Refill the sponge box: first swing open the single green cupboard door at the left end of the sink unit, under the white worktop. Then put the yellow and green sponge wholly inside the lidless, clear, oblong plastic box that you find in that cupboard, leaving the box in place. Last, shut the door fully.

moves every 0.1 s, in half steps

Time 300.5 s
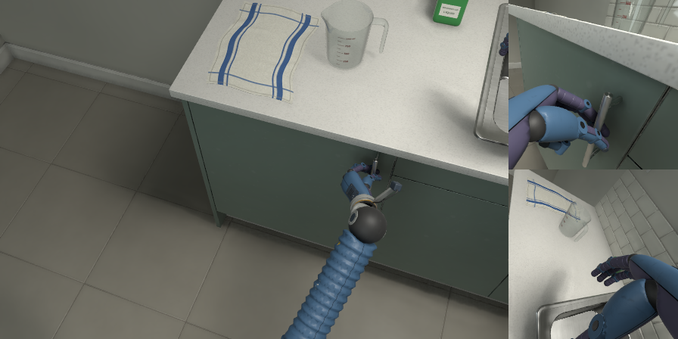C557 R626703432500600500460500592116t515473639i523611642m506611642r489611637e735720389 L563802435558557559571501430000t509468645i523458640m510450643r491464558e493831294

R500498500
L498504511
L498504511t509479498i499503498m498510493r500500501
R500498500 L498502513t506500501i502489502m500493499r500502505
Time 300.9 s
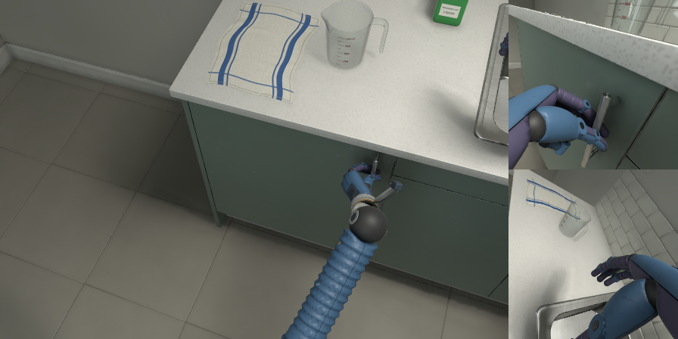C557 R626704432500600500460500592116t515473639i523611642m506611642r489611637e735720389 L563802435558557559571501430000t507467645i522458639m507450643r491464558e493831294

L498500513t503523499i502471503m500476499r500503510
L498498511t502529497i502468503m500470500r500501509
L499494506t505527496i500479501m499477500r500501507
L500490498t506515498i500483501r500502504
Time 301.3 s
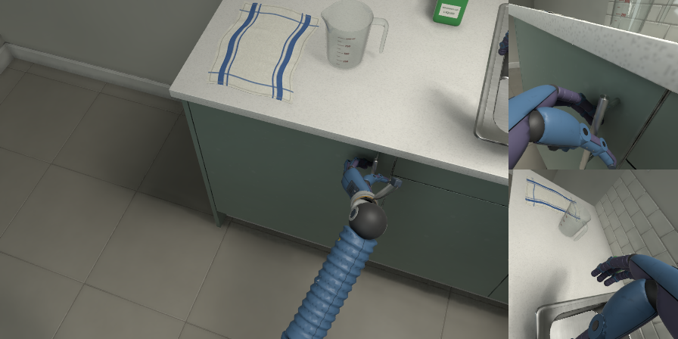C557 R626704433500600500460500592116t515473639i523611642m506611642r489611637e735720389 L563802437558557558571500429052t510495643i523433641m507421642r491467568e493831295

R501492494 L498490498t505505500i501481502
L498492500i502481501r500501501
L498492500i502481501
L498492502t500499500i503481501
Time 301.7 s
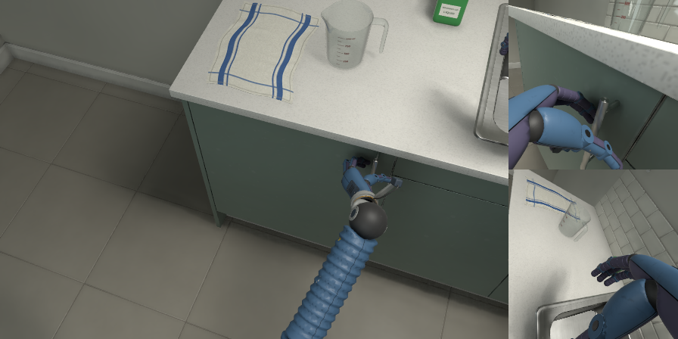C557 R626703432500600500460500592116t515473639i523611642m506611642r489611637e735720389 L563801436558558558571500430063t515500643i522425641m506418642r491469571e493830295

R500498498 L493492497i503481501
L486492490i504481501
L476490480i504483501
L466488468
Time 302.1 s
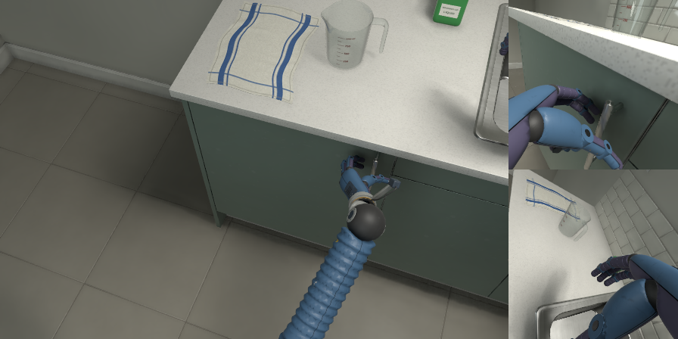C557 R626704432500600500460500592116t515473639i523611642m506611642r489611637e736720389 L561799434558557558571500430071t515499643i525408642m506418642r491469571e492830294

L453486454i501501501e463494454
L445482443i498511501e455490443
L442480441i498512500e454488439
L447482447500502500500i498509500
